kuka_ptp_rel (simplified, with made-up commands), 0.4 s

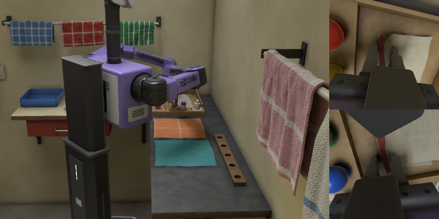R joints 92 -3 78 70 -73 -78 46, 539 133 34, 23 16 -96, 77 -64 8, 26. L joints 103 34 59 73 -67 -77 111, 655 274 33, 24 16 -96, 76 -64 8, 26. Torso joints 675. Base. Camera -872 -1324 735, 64 69 -34, 74 -68 1

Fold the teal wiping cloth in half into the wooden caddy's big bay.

R: PTP_REL {A1 -0.07, A2 -0.01, A3 0.24, A4 0.61, A5 0.58, A6 0.66, A7 0.34}
L: PTP_REL {A1 0.74, A2 0.31, A3 -0.85, A4 0.75, A5 0.91, A6 -1.74, A7 0.33}
